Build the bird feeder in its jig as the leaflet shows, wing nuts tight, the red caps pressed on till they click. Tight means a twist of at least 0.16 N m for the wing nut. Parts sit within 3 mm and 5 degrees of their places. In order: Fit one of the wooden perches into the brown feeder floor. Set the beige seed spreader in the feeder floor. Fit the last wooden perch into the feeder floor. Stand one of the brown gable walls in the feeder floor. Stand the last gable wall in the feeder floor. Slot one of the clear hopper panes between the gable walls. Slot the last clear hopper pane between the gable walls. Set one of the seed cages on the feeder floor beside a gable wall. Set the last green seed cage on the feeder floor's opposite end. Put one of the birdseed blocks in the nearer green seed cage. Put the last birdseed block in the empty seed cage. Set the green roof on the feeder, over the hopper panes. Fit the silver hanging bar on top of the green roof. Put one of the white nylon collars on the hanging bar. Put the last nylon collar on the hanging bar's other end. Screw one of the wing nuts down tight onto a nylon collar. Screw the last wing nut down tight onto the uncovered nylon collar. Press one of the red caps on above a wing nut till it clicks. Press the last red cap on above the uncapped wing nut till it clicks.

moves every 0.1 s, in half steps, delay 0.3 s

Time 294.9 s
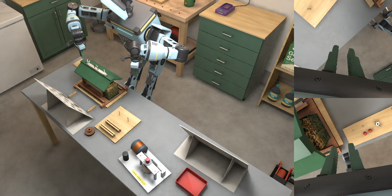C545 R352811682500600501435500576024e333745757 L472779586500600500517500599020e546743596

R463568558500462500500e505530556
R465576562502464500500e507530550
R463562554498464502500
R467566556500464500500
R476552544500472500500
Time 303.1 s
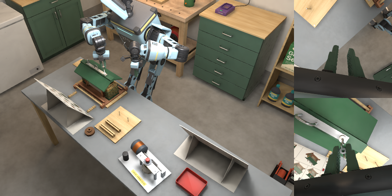C545 R409785615500600501600500505013e375738684 L472779586500600500517500599020e546743596

R498526500
R498526500
R500516500
R500512500
R500512500
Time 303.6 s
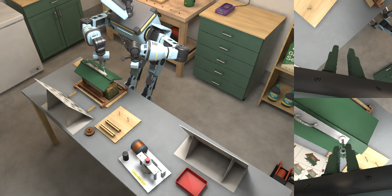C545 R409789616500600501600500505013e374740684 L472779586500600500517500599020e546743596

R500508500
R500504500
hold
hold
R500516500500498500500
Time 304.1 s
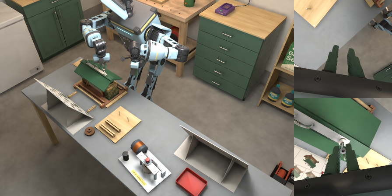C545 R409792616500600501600500505013e374741683 L472779586500600500517500599020e546743596

R500534500
R500534500
R500522500
R500512500
hold
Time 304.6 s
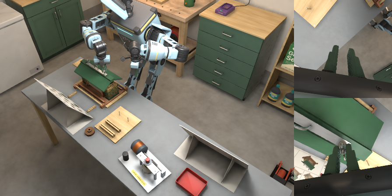C545 R409797616500600501600500506013e373744683 L472779586500600500517500599020e546743596

hold
hold
R500504500500544500500e500490502
R500504500500588500500
R500504500500602500500
R500504500500604500500
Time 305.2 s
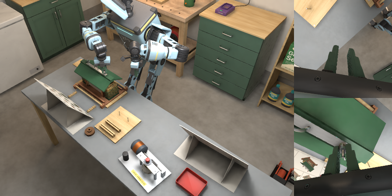C545 R409798616500600501600500493013e373744683 L472779586500600500517500599020e546743596

R500504500500604500500
R500504500500604500500
R498504500500604500500
R498504500500604500500e502484504
R498504500500604500500
